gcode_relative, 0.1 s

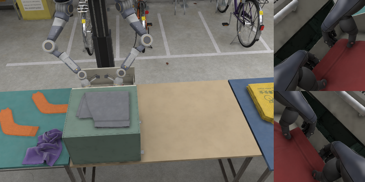R 563 -35 859, 21 10 -97, 88 41 23, 34, tips 15 22 124, 21 72 125, 4 72 125, -13 72 122, -28 75 109. L 562 79 858, 21 -9 -97, -88 41 -23, 34, tips 15 -22 124, 21 -72 125, 4 -72 125, -12 -72 122, -28 -74 109. Base. Camera 1754 222 2181, -70 3 -71, 6 100 -2

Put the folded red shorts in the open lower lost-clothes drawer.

T1 G91 G1 X1.0 Y0.5 Z0.3 A0.6 B-1.5 C0.0 S42.4
T2 G91 G1 X1.0 Y0.2 Z0.6 A-0.5 B-1.3 C0.0 S41.4
